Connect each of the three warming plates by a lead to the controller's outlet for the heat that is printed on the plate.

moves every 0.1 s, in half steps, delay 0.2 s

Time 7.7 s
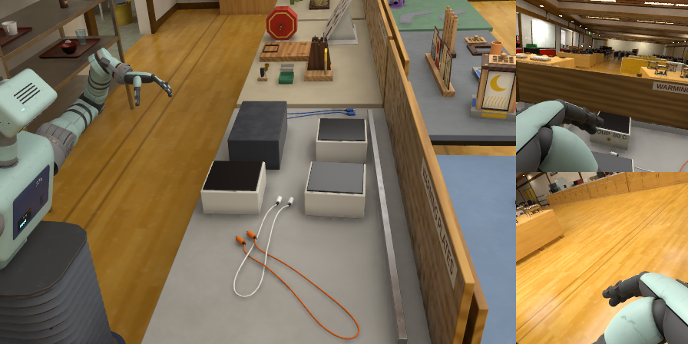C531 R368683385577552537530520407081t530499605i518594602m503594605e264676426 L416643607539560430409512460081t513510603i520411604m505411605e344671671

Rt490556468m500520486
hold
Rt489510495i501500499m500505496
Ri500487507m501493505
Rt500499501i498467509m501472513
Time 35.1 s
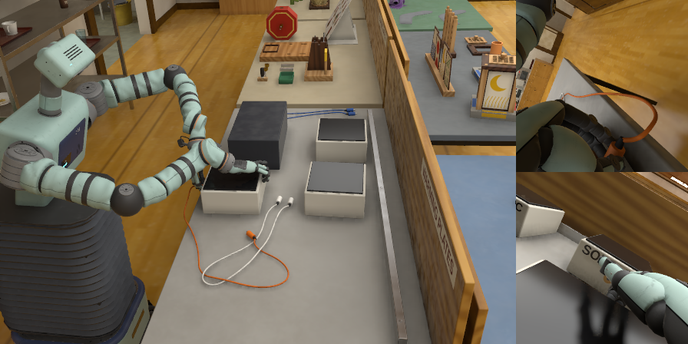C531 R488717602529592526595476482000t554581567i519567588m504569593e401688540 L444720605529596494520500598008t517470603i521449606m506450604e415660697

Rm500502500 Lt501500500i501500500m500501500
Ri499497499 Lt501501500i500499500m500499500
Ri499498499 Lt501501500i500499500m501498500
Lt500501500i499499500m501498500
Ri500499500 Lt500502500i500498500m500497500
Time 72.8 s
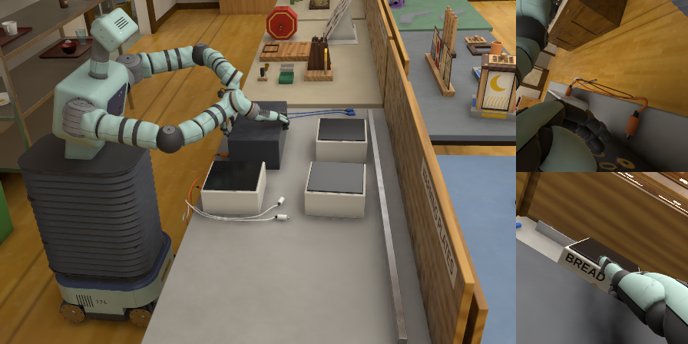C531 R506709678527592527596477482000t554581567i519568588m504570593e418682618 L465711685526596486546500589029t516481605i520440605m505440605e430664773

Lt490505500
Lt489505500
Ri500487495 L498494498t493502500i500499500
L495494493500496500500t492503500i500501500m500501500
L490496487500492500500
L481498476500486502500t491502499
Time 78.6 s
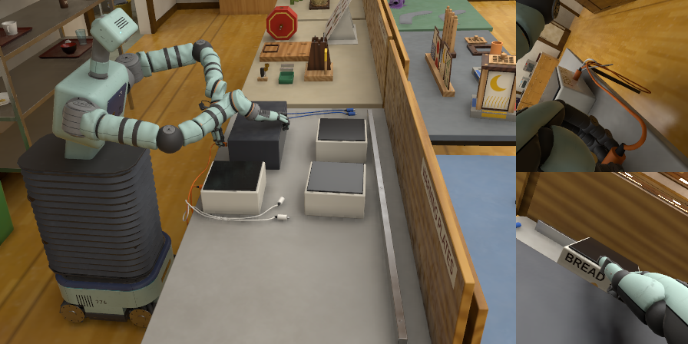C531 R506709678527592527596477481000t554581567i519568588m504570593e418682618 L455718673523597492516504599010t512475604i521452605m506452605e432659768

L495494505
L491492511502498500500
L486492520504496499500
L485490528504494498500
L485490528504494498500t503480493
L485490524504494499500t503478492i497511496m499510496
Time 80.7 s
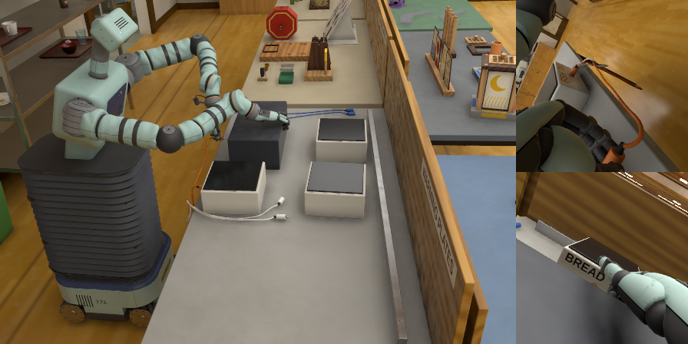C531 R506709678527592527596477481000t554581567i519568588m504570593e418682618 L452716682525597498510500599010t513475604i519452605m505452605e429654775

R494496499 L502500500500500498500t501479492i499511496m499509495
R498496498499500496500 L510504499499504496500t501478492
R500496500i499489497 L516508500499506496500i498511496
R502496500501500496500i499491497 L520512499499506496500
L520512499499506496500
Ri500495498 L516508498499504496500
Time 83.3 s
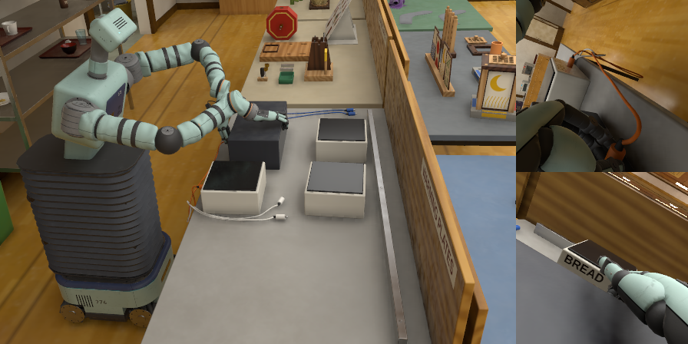C531 R506709678530592527595475481000t554581567i520572589m504572594e418684617 L463720681534594493519500598008t515472604i520451606m505452605e430660773

R496498501i500490497m500496499 L508498501
R506498499i500489497 L502498502500496498500
R514498498i500489497m500495499 L496498500500494500500
R510496499i499491498m500498500 L496498501500494500500
Rm500501500 Lt502469484i496519491m499516491
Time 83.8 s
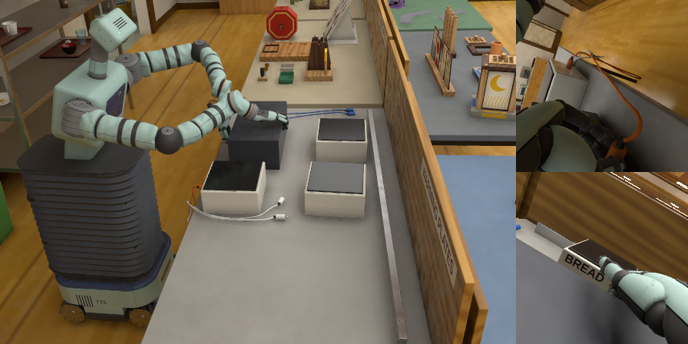C531 R506709678529592527595475481000t554581567i520570588m504571593e418683618 L463720681534594493520500598008t517472603i521450606m505452605e431661773

Lt501489496i499507498m500506497
Ri500498500 Lt501500500i500499500m499500500
Ri500499500 Lt500501500i501499500m499499500
Lt500501500i500498500m499498500
Ri501500500 Lt500502500i500498500m500498500
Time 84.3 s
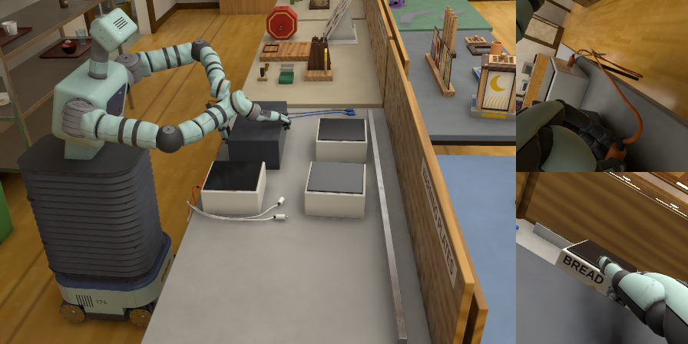C531 R508709678529592527595475481000t554581567i519564587m504570593e418683619 L463720681534594494518500598011t516473604i521449606m505451605e431660773

Ri500501500 Lt500505500i499494499m500494500
Lt498509500i499491499m500489500
Ri500501500 Lt498506500i500493499
Ri500501501 Lt498503501i500497500m501495500
Ri500501501 L496494501t498500501
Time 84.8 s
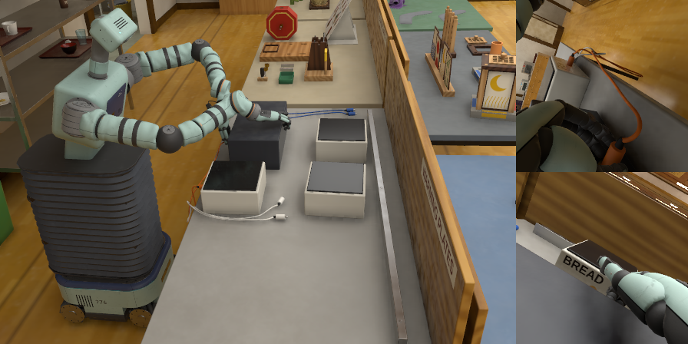C531 R508709678529592527595475481000t554581567i519565587m504571593e418683619 L463720681534594494518500598023t516479604i520443606m505444605e430660773

Ri500501501 L496484501
Ri500501500 L496470501m500501500
L497462504
L495462509
L498464512
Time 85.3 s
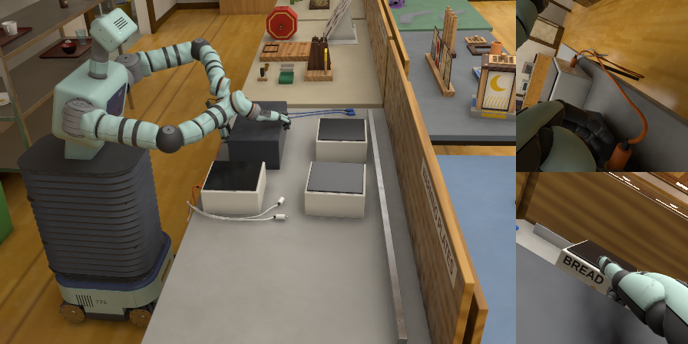C531 R508709678530592527595475481000t554581567i519567588m504571593e418683619 L463717681534594494518500598030t513482605i520440606m506439605e430658773

L498466512e493482509
L497478508
hold
hold
hold
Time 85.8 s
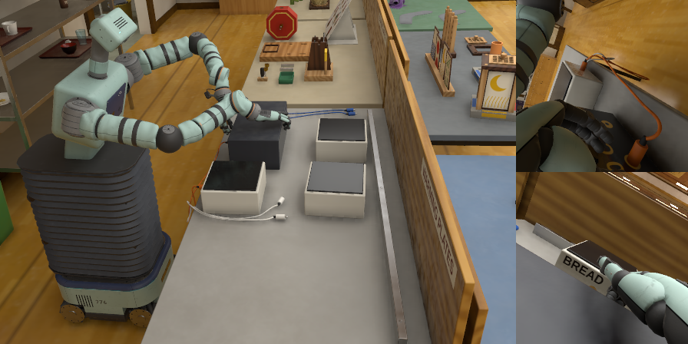C531 R508709678530592527595475481000t554581567i519567588m504571593e418683619 L463709684534594494518500598029t513481605i520440606m505440605e428653776

hold
hold
L498498498
R496496501 L500498500
hold
hold
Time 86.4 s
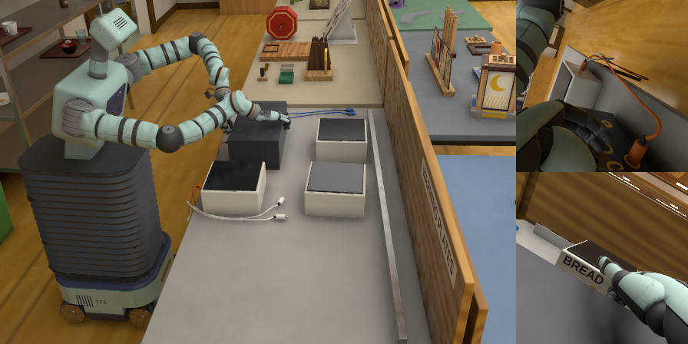C531 R508709678530592527595475481000t554581567i519567588m504571593e418683619 L463709684534594494518500598029t513481605i520440606m505440605e428653776

hold
R502492498 L496482517498496496500
R506486499 L497466537493492493500
R502468502 L495454553491490491500
R498452500 L494446563489488489500
R491448489498498498500 L496444565489486489500
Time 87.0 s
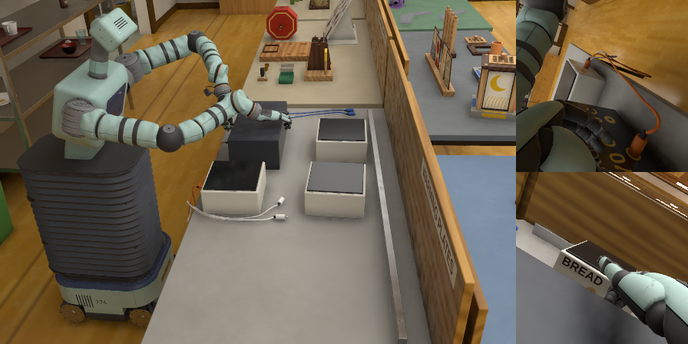C531 R509708678529592527595475481000t554581567i519567588m504571593e419682620 L463706688537593493515502599029t513481605i520440606m505440605e425652781

R479452478496498497500 L496444565489486489500
R461462459491498495500e491490447 L496442565490486487500
R444470441487498492500e482496424 L495438569490486487500
R437474431485496492500 L495438569490488487500
R435476430485496492500 L496440567491488489500
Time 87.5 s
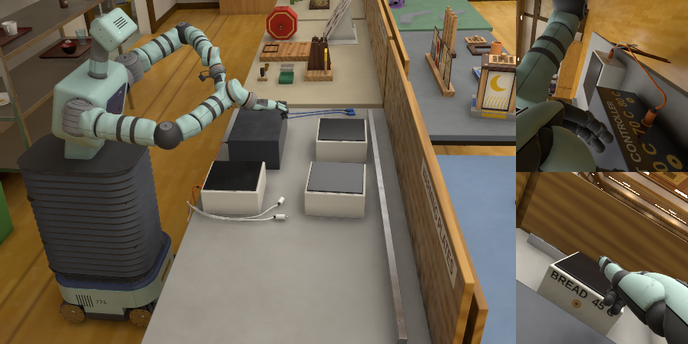C531 R505697674532592524594472484000t554581567i519567588m504571593e418678613 L463691707548587488503512599029t513481605i520440606m505440605e410647799

R435476430485496492500 L497452555495492493500
R434476428485496492500 L499466536
R434478428483498492500 L498482516500498500500
R434478428483498492500e449482430
R435478430485496492500e443478431 L498496498500500500500
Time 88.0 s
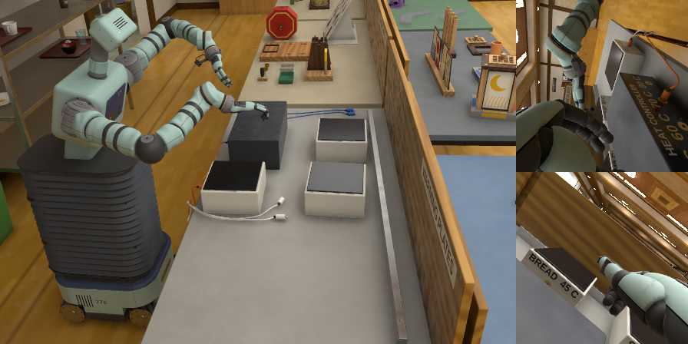C531 R488690654540591512592461492000t554581567i519567588m504571593e408677590 L463677723556582487496519598029t513481605i520440606m505440605e394645810

R435476430485496490500e437478433 L498496498
R435476430485496490500e431476436
R435478430485498492500e424470441
R435478430485498492500
R432476428485496492500
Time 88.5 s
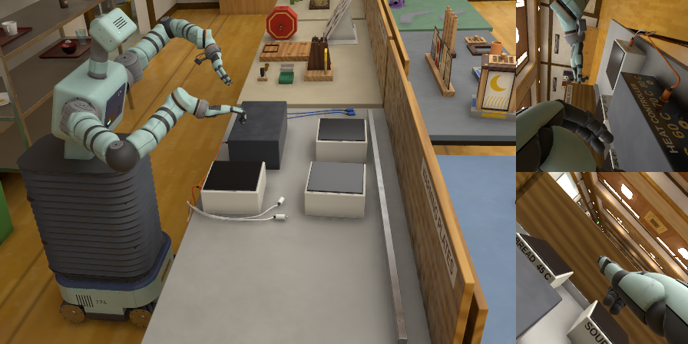C531 R471684635549587500587451501000t554581567i519567588m504571593e391671570 L463676723556582487495519598029t513481605i520440606m505440605e394645810

R434478428487498492500
R439476431489498493500
R448480442
R461484459498500500500
R479490478
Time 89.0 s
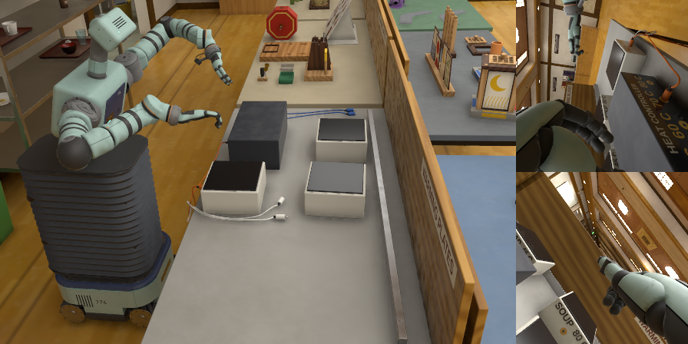C531 R453678615556582490583444510000t554581567i519567588m504571593e363658557 L463676723556582487495519598029t513481605i520440606m505440605e394644810

R493496493
hold
hold
hold
R496496501 B505500500
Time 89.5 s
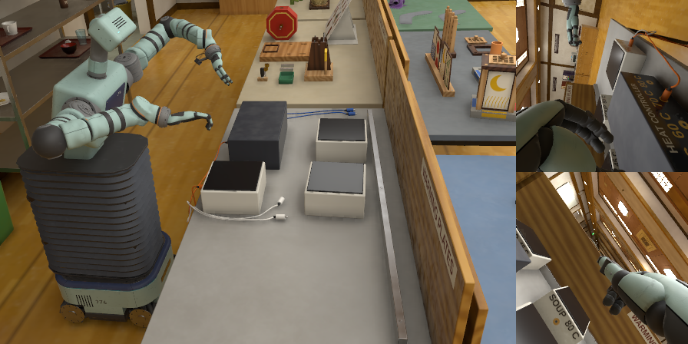C531 R449677609556582490583445511000t554581567i519567588m504571593e352650557 L463677723556582487495519598029t513481605i520440606m505440605e394644810

B514499500
B525498500
R508504497500500500500 B535498500
B543498500
B550498500
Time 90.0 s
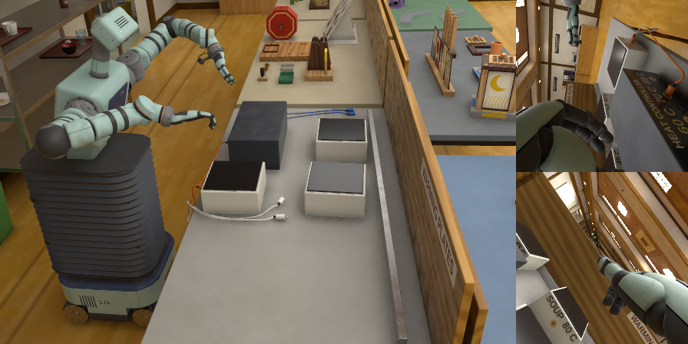C531 R453676608557582490582444511000t554581567i519567588m504571593e358650556 L467676723557581487495519598029t513481605i520440606m505440605e400644809

B555497500
B558497501
B560497501
B561497500
B559497500
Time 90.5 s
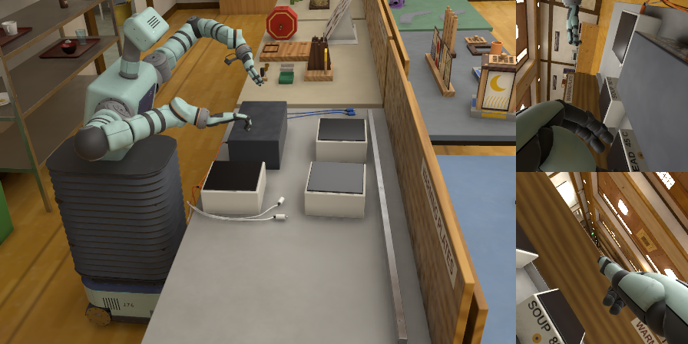C531 R482677603557582490582444511000t554581567i519567588m504571593e386650551 L496676717556582487495519598029t513481605i520440606m505440605e428644804

B555497500
B550497500
B544498500
B536498500
B527499500
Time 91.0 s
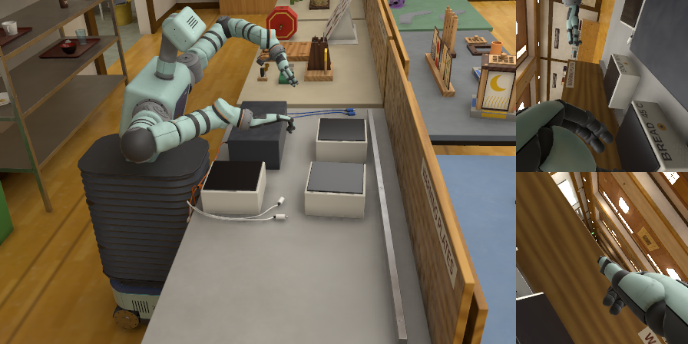C531 R513677598556582490582444511000t554581567i519567588m504571593e417649546 L528677712556582487495519598029t513481605i520440606m505440605e458644798

B516499500
B506499500
hold
hold
hold
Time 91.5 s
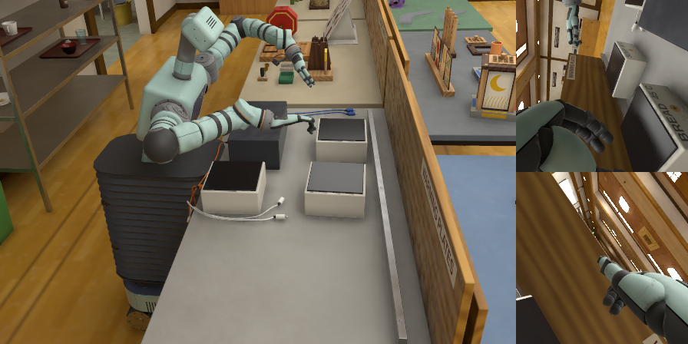C531 R526677595556582490583445511000t554581567i519567588m504571593e429649543 L540677710556582487495519598029t513481605i520440606m505440605e470644796

hold
hold
hold
hold
hold
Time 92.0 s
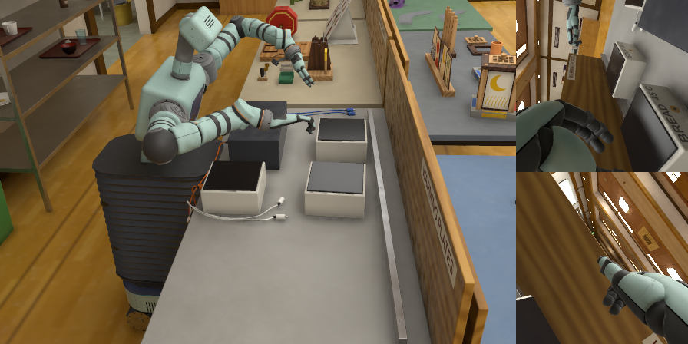C531 R526677595556582490582444511000t554581567i519567588m504571593e429650543 L540677710556582487495519598029t513481605i520440606m505440605e471644796

hold
L511504509500500502500i500501500
L523512521503500506500
L536524534505502507500
L550532542505502507500
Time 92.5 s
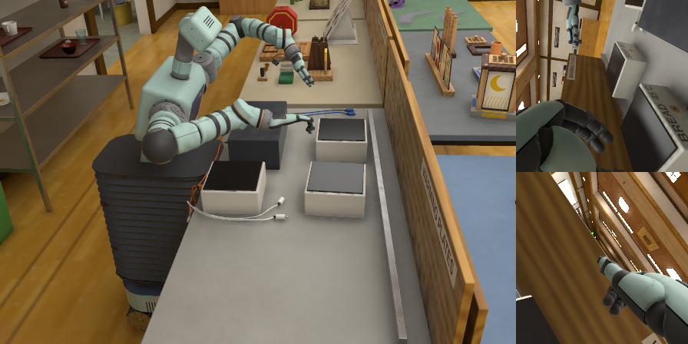C531 R525677595557582490582444511000t554581567i519567588m504571593e429650543 L541677710556582487495519598029t513481605i520440606m505440605e471644796

L561536551507500507500
L563538555509500507500
L561538553509500505500
L561536553509500505500
L563538555507500509500
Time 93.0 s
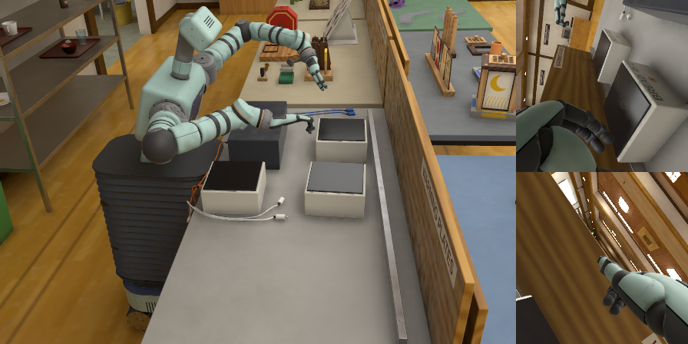C531 R525677595557582490582444511000t554581567i519567588m504571593e429650543 L555687723549587491495513599029t513481605i520441606m505440605e477649794

L567540556505500511500
L567540556506502515500
L565536552506504517500
L558532547504502518500e570546429
L554530544504500518500e573550408
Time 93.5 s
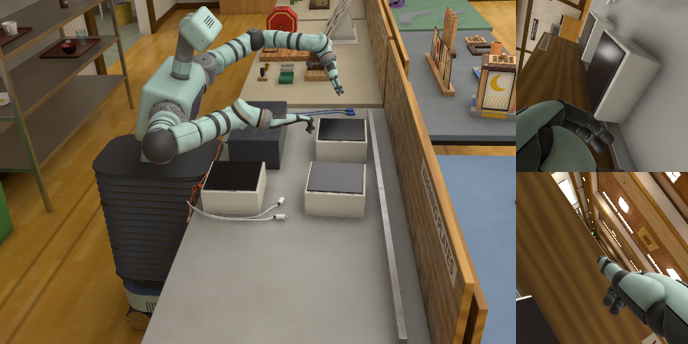C531 R525677595557582490582444511000t554581567i519567588m504571593e429650543 L573699738539592495496507600029t513481605i520441606m505440605e489657786

L538532534504500516500e566540399
L523534519503500510500e551526405
L509526509e534516429
L498516502e519512461
L494510501e510508483
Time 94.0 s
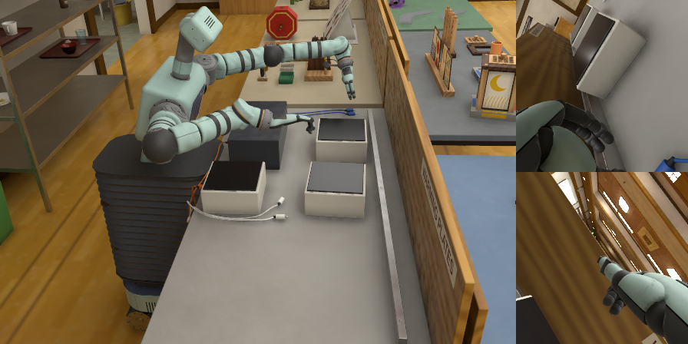C531 R526677595557582490582444511000t554581567i519567588m504571593e429650543 L586709748525597496498505600029t513481605i520441606m505440605e505667764

Le507504491
hold
L494494497500500500500
hold
L494496499
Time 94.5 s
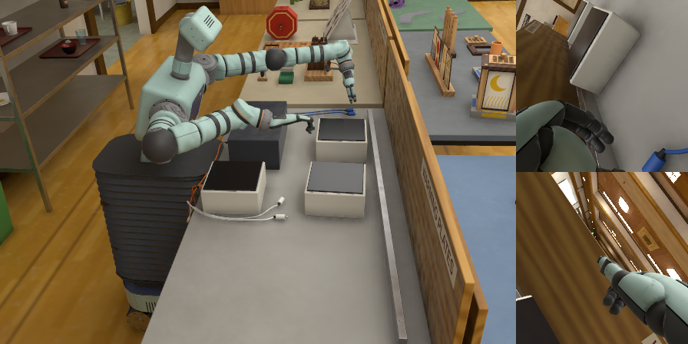C531 R525677595557582490582444511000t554581567i519567588m504571593e429649543 L587712749525597497497504600029t513481605i520441606m505440605e507669760

hold
L494500499
L492512499
L490526501500498500500
L488542503500496500500
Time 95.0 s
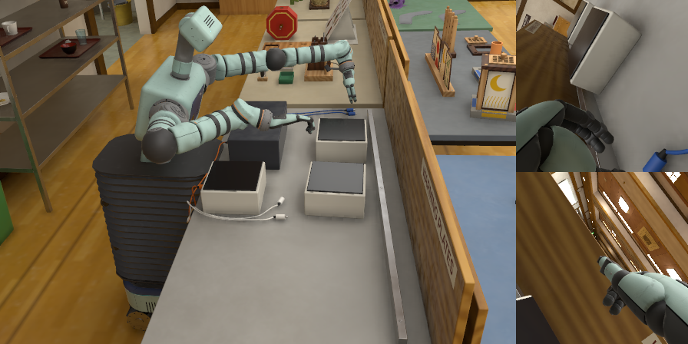C531 R525677595557582490582444511000t554581567i519567588m504571593e429649543 L587712749524597497498504600029t513481605i520441606m505440605e507669759

L488550503e496538502
L492546501e502532488
L494538499e506520481
L494522499e508512481
L494512499e506506481
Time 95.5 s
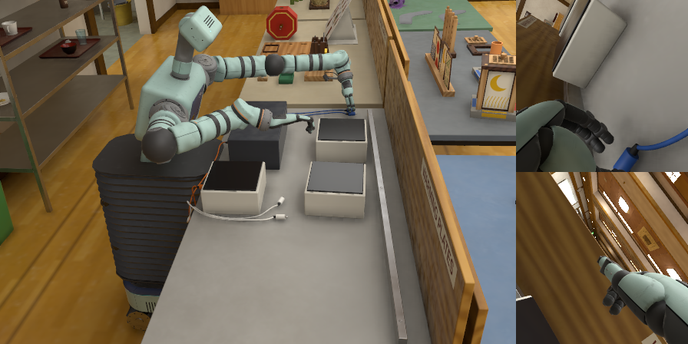C531 R525677595557582490582444511000t554581567i519567588m504571593e429649543 L586724750524597497496504600029t513481605i520441606m505440605e506676762

L492506499e506504483
hold
L494500497
L494500499
Lt500499499
